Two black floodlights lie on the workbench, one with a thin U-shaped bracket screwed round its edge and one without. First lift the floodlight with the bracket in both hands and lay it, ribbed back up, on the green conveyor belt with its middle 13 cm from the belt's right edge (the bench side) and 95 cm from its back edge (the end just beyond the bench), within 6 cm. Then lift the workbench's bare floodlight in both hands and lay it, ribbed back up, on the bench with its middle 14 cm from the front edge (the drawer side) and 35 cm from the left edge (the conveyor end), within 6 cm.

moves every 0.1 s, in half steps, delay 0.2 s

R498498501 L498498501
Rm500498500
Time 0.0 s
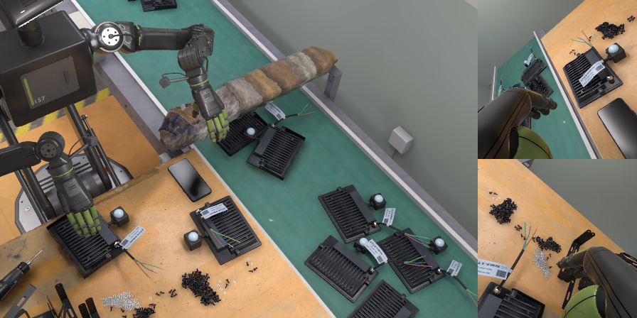C554 R419841450500600500558500418096t515488623i521606624m504606625r487607622l472604602e331807454 L496843534500600500442500582096t515512623i521394624m504394625r487393622l472396602e490832620

Ri498500500m500481499r500489501l500498501
Ri496500500m500456485r500458494l502476507
Ri495500500m502444462r502436467l506446496
Rm502457456r503448447l507438468
Ri498500500m502481468r502476454l504461454
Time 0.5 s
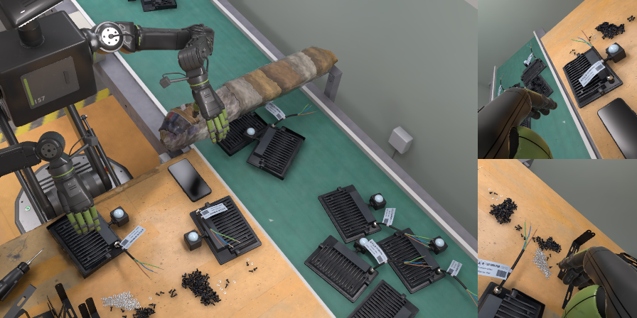C554 R419841450500600500558500418086t515488623i518605624m504574618r487579621l473591608e331807454 L497843534500600500442500582096t515512623i521394624m504394625r487393622l472396602e490832620

Rm501495486r501496475l502487462
Rm500499493r500500493l500501484
Rm500500495l501500495
Rr500500498
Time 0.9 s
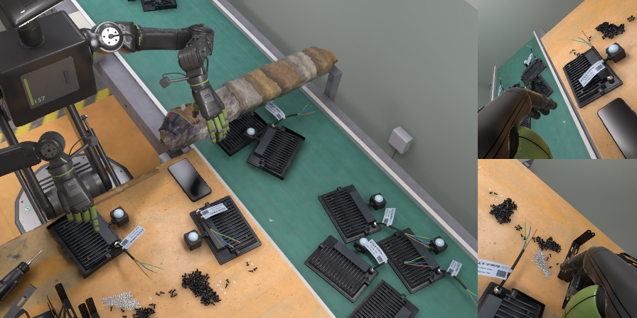C554 R419841450500600500558500418071t515488623i516605624m506543579r490540569l478539563e331807454 L497843534500600500442500582096t515512623i521394624m504394625r487393622l472396602e490832620

R499500507504500498500l501500498
R503504516510500493500
R508508527515500490500l500500499e496500500
R512512539522502490500e500500500
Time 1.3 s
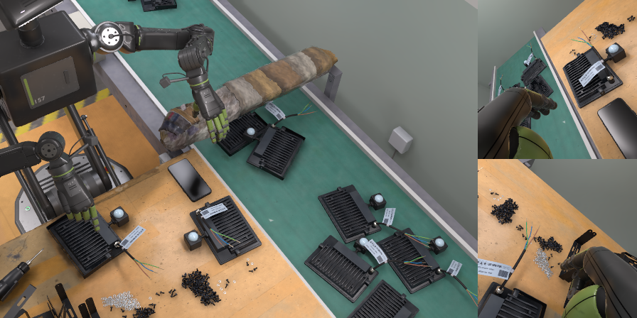C554 R420841452501600502558501418072t515488623i516605624m506544574r490540566l479539560e331808454 L497843534500600500442500582096t515512623i521394624m504394625r487393622l472396602e490832620

R517512549529502486500e500500500
R520512561538504482500e493504499
R519510573544506481500e493506499
R520506584553508481500e493508499 L496496500
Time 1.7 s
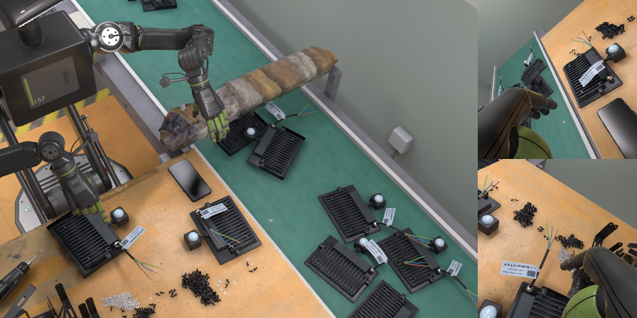C554 R424844461511597520557510419072t515488623i516605624m506544574r490540566l479539560e331808454 L497843534500600500442500582096t515512623i521394624m504394625r487393622l472396602e490832620

R519498591560512482500e493506499
R517490596570516484500e496506500
R517480600578520487500e493506499
R515470597586526490500e496510500
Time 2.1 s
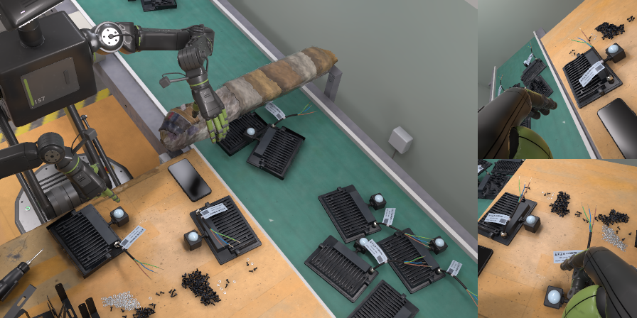C554 R429845482526579556554536424072t515488623i516605624m506544574r490540566l479539560e330809454 L496843534500600500442500582096t515512623i521394624m504394625r487393622l472396602e490832620

R513456591593530495500e491512500
R512444581600534501500e491510500 Le501498502
R512440567606536509500e492510502
R516434552612540515500e496510500 Le501500502
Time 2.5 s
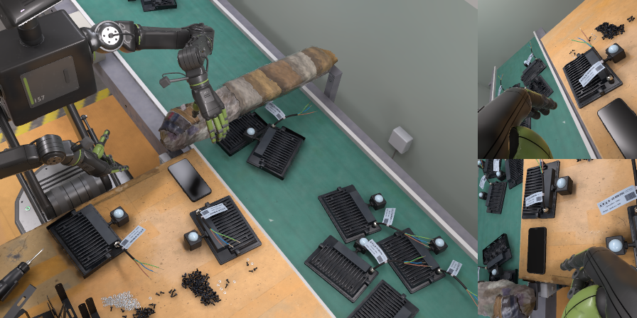C554 R434835504545528585544576452072t515488623i516605624m506544574r490540566l479539560e329811454 L496843534500600500442500582096t515512623i521394624m504394625r487393622l472396602e490831620

R519432535613542523500e498504501 Le500500500
R523436520614540530500e504496500 Le500504500
R531446509612540535500e516484501
R537462504608540541500e525472501
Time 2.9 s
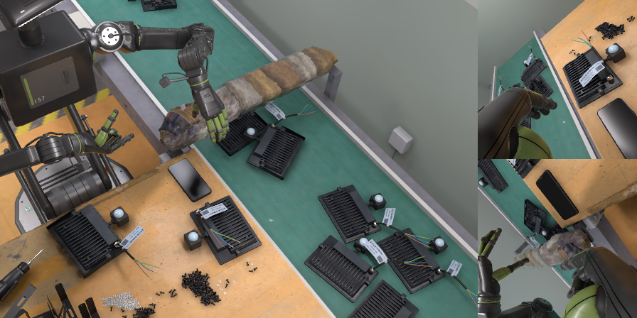C554 R439819513570469565526595517072t515488623i516605624m506544574r490540566l479539560e328812454 L496843534500600500442500582096t515512623i521394624m504394625r487393622l472396602e490831620

R538480502601542545500
R539500493597544549500
R532518483590548548500
R523526469581554543500
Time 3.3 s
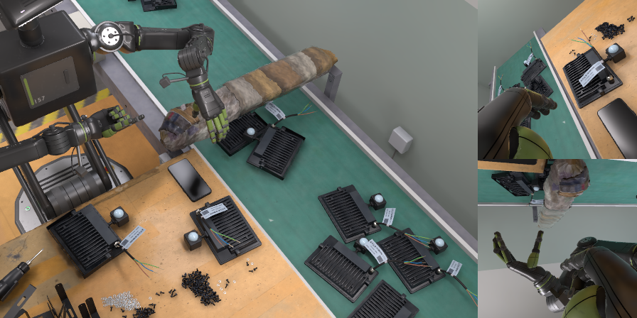C554 R449812511593465508516562577072t515488623i516605624m506544574r490540566l479539560e333805454 L496843534500600500442500582096t515512623i521394624m504394625r487393622l472396602e490831620

R511522459566558535500
R501514451552558526500e520474510
R489504450538556519500e513492505
R478500453525550519500e511500504
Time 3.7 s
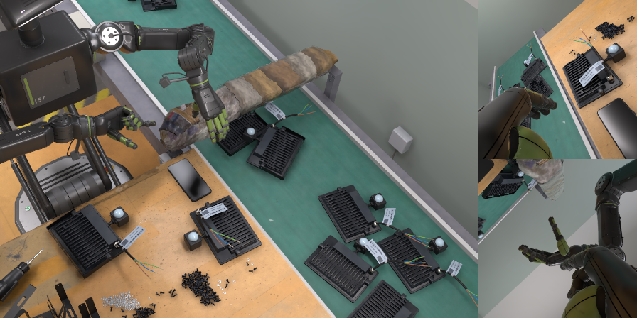C554 R454819502591503459540519590072t515488623i516605624m506544574r490540566l479539560e341794457 L496843534500600500442500582096t515512623i521394624m504394625r487393622l472396602e490832620

R469500457517546521500e507500501
R459506464512540525500e504504500
R451512472510536531500e504504498
R443516478507530534500e504506500
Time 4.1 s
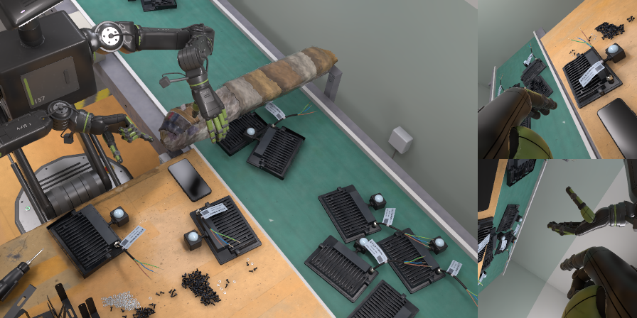C554 R448821491568526432568512573072t515488623i516605624m506544574r490540566l479539560e343793458 L496843534500600500442500582096t515512623i521394624m504394625r487393622l472396602e490832620

R438516487506524535500e504504500
R437518493504520536500e504504500
R437516497502514537500e504504500
R436514502501510535500e504506500
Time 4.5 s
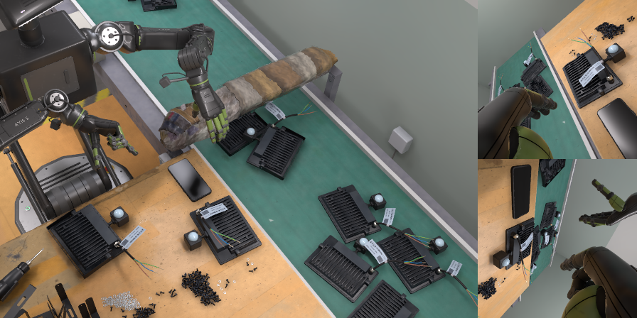C554 R435826486544545422576527559072t515488623i516605624m506544574r490540566l479539560e343794458 L496843534500600500442500582096t515512623i521394624m504394625r487393622l472396602e490832620

R440510504502508532500e504504500
R444508504501506530500e505500502
R451504504500504527500e504500500
R458502505500502522500e504502500
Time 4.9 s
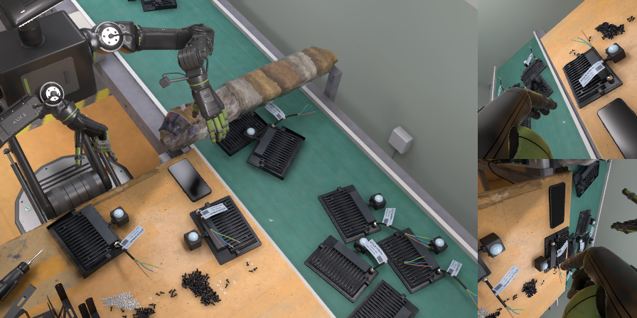C554 R421829487526555420571545554072t515488623i516605624m506544574r490540566l479539560e343796457 L496843534500600500442500582096t515512623i521394624m504394625r487393622l472396602e490832620

R464500504500500518500e503502501
R472500502499500516500e504502500
R479498501501500511500
R487498502500500504500
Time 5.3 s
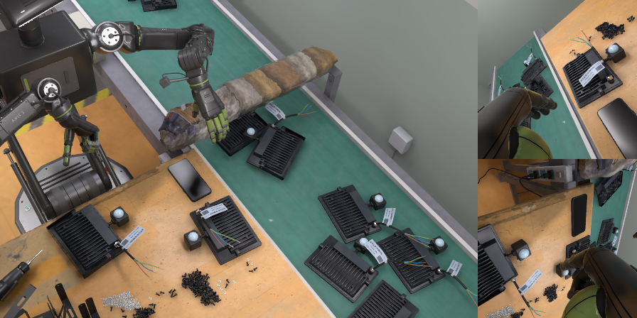C554 R413830487516558420563556553072t515488623i516605624m506544574r490540566l479539560e343796457 L496843534500600500442500582096t515512623i521394624m504394625r487393622l472396602e490832620

hold
hold
hold
hold
hold
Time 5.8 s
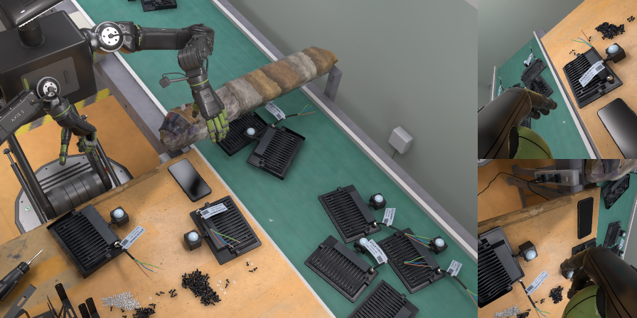C554 R411830487514558420561559553072t515488623i516605624m506544574r490540566l479539560e343796457 L496843534500600500442500582096t515512623i521394624m504394625r487393622l472396602e490832620

R496498502
hold
R496498500
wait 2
Rt500506502i499494502 L487496491498500501500i500501500m500501500r500501500
Rt500512501i499489501 L475494481t500499500m500501500r500502500l500501501
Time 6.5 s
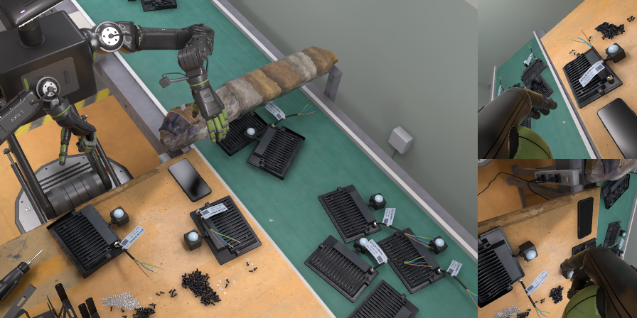C554 R411830488514558420561559553072t515488623i516605624m506544574r490540566l479539560e343796457 L496843534500600500442500582096t515512623i521394624m504394625r487393622l472396602e490832620

Ri500488501 L463492469497498504500t500493502i500504501m500503500r500502500
Rt500511500i500489500 L454490460496498506500t500496501m500504500r500504500l500503502
Rt500510500i500489500 L440488449495498507500
Rt500513500i500488500 L429486441493496508500t500498500i500504500m500505500r500505500e506510415
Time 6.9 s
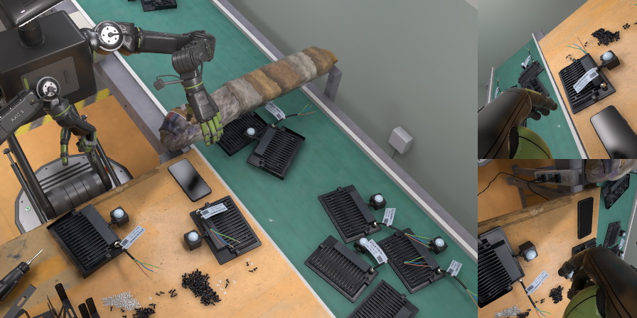C554 R411830488514558420561559553054t515499624i515593625m506544574r490540566l479539560e343796457 L491842529498600498442500581096t515509624i521397625m504396625r487395622l472397603e491834614

Rt500513500i500488500 L425486436494496510500t500494501i500504501m500501500l500502501e507492421
Rt500511500i500488500 L423486432494498510500t500495500i500504500m500504500r500504500l500503502e505482422
Rt500509500i500495500 L421486432491498509500t500493501i500503501m500502500r500503500l500503502e500478422
Rt500502500i500496500 L422486433491496509500t500484501i500508501m500505500r500505500l501505502e495480420
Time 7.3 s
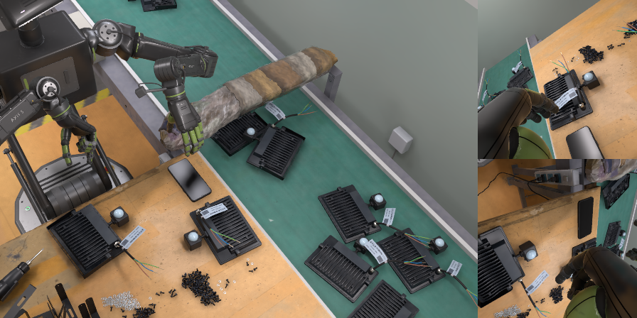C554 R411830487514558420561559553033t515513625i515579625m506544574r490540566l479539560e343796457 L476840516491599494439500580089t515504625i521402626m504400625r488400622l472400605e492836597

Rt500502500i500498500 L422486433492496511500t500499500i500499500m500501500e492478419
Ri500496500 L422488433492496511500t500491500i500504500m500503500r500504500l500503501e486478420
Rt500510498i501488498m500500498r500501498l500500498 L422486433491496509500t500504499i500499499m500505500r500504500l500502501e477486416
R498496501500500500500t500504499i500496499m501500500r500501500l501500500 L422484435491498509500t500501499i500501499r500505500l500504502e472486418
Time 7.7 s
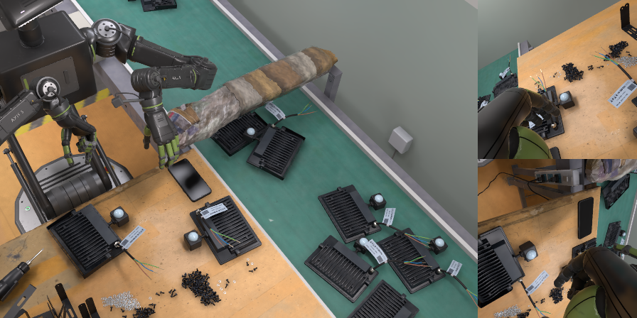C554 R410831487514558420561559553025t515518625i515574626m506544574r490540566l479539560e343796457 L459838501484598488437500578075t515495626i521406626m504404625r488405622l473405607e492831579

Rt500501500i500502500m500500501 L426488438493498508500t500502499i500501499m500505500e472488427
Rt500496501r500500501l500500501 L433488443493496508500t500499499i500503499m500505500r500504500l500504501
L442490452493496508500t500498500i500505500r500502500
L453492463494498505500t500496500i500503500m500501500r500502500l500501500
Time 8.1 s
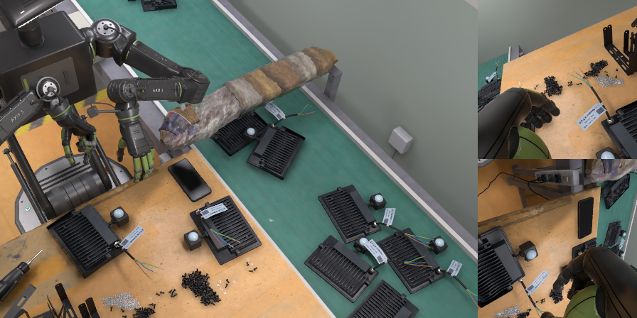C554 R410830487514558420561559553019t515523624i515570625m506543574r490541566l479539559e343796457 L443835486478596482435500576072t515495625i521408625m504409625r488410621l472409609e486827561

L466494472495500504500t500486500i500507501m500504500
L476496483t500496500i500503500m500501500
L488496493t500503500i500501500m500501500
hold
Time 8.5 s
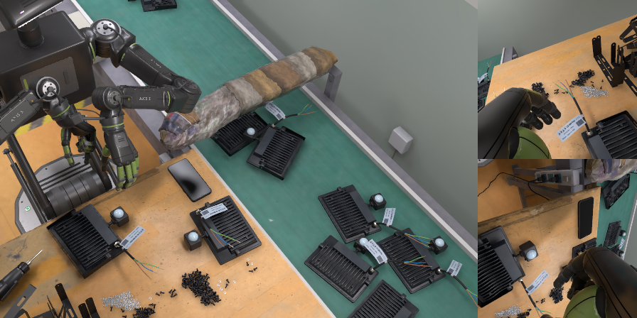C554 R410830487514558420561559553022t515521624i516572625m506544575r490540566l478539560e343796457 L434834478475594478434500576059t515487625i521414626m504413625r488413621l472411609e480827551

Lt500505500
hold
hold
hold
hold
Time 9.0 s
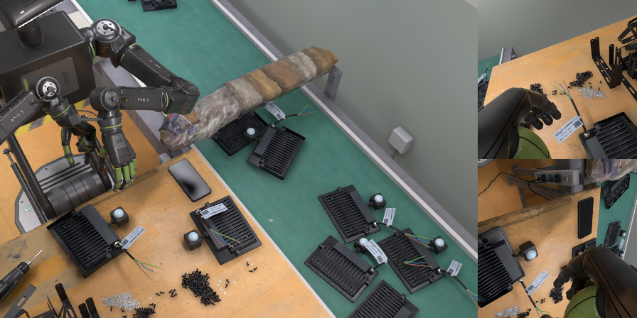C554 R410830487514558420561559553022t515521624i516572625m506544575r490540566l478539560e343796457 L433834477474594478435500576065t515493625i521414625m504413625r488413622l472411609e479827550

L499496503
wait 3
R499502503 L499502503
R499510503e500514500 L499510503e501510502
R499522503e500526500 L499522503e501524502
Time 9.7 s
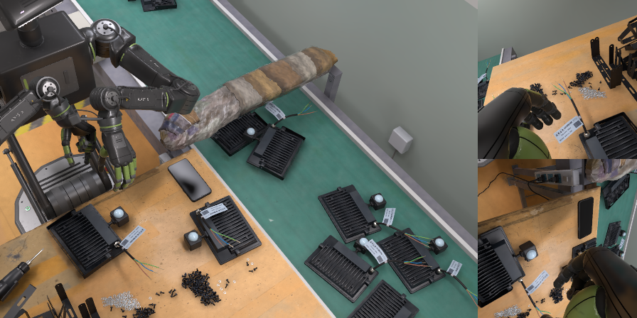C554 R410830487514558420561559553022t515521624i516572625m506544575r490540566l478539560e343796457 L433833477474594478435500576065t515493625i521414625m504413625r488413622l472411609e479827550

R498534501e500538500 L498534501e500536500
R498544501e499544498 L498544501e501544502
R498548501e499546498 L498548501e502546504
R499542503e500542500 L501540502e501542502
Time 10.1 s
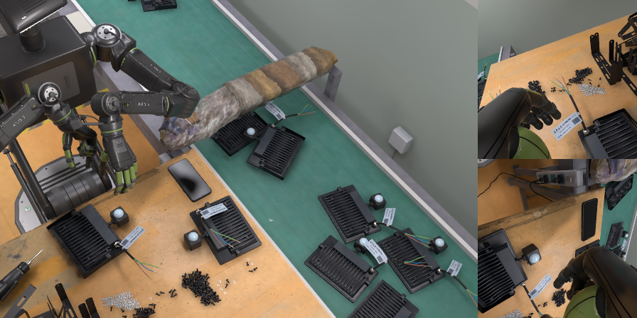C554 R410837487514558420561559553022t515521624i516572625m506544575r490540566l478539560e343801457 L433840477474594478435500576065t515493625i521414625m504413625r488413622l472411609e479831550

R499540503e500542500 L499540503e501542502
R499536503e500540500 L499536503e500540500
R498536501e500540500 L498536501e500540500
R498534501e500538500 L498534501e500538500
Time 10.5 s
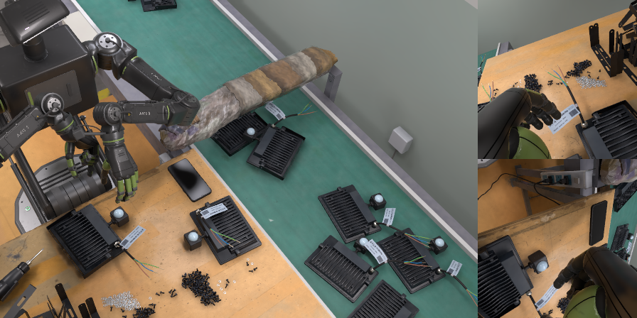C554 R410847488514558420561559553022t515521624i516572625m506544575r490540566l478539560e343810457 L433850477474594478435500576065t515493625i521414625m504413625r488413622l472411609e479841550

R498536501e500536500 L498536501e500538500
R501534502e500536500 L499534503e500536500
R501534502e500536500 L499534503e500536500
R499532503e500536500 L501532502e500536500
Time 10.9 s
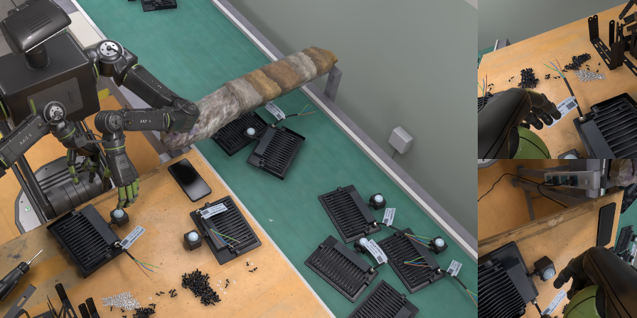C554 R410855487514558420561559553022t515521624i516572625m506544575r490540566l478539560e343819457 L433858477474594478435500576065t515493625i521414625m504413625r488413622l472411609e479850550

R498534501e498538501 L500534500e500536500
R498540501e500542500 L498540501e500540500
R498538501e500540500 L498538501e500540500
R499528503e498532501 L499528503e499534498
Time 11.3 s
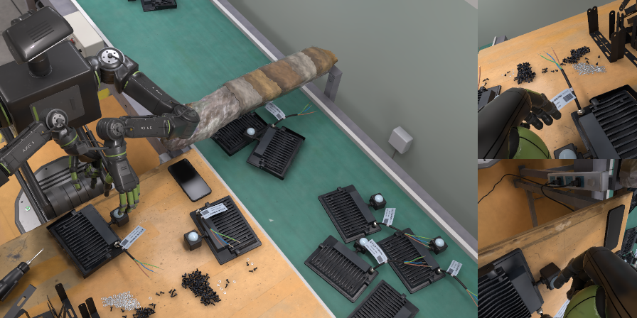C554 R410863487514558420561559553022t515521624i516572625m506544575r490540566l478539560e343827457 L433866477474594478435500576065t515493625i521414625m504413625r488413622l472411609e479858550

R499516503e499524503 L499516503e500524496
hold
hold
R500498500 L500498500
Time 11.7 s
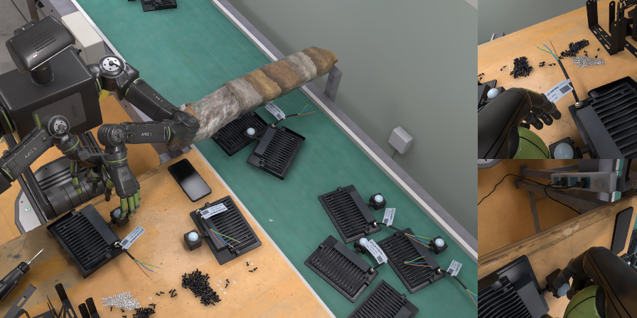C554 R410869488514558420561559553022t515521624i516572625m506544575r490540566l478539560e343834457 L433872477474594478435500576065t515493625i521414625m504413625r488413622l472411609e479865550

hold
hold
Le504492505
L498498501e515466513
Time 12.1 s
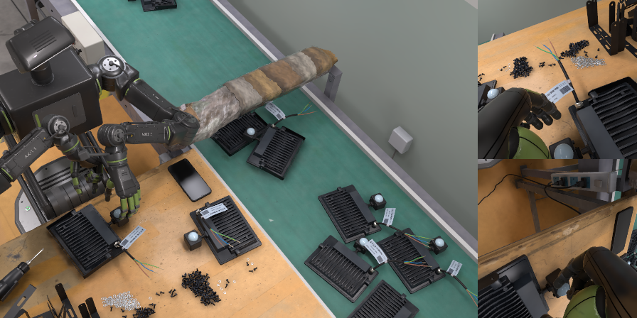C554 R410869487514558420561559553022t515521624i516572625m506544575r490540566l478539560e343834457 L433872477474594478435500576065t515493625i521414625m504413625r488413622l472411609e479865550

Le519446517
Le523434525
Re500498500 L501496502497500499500e518430524
Le511428523
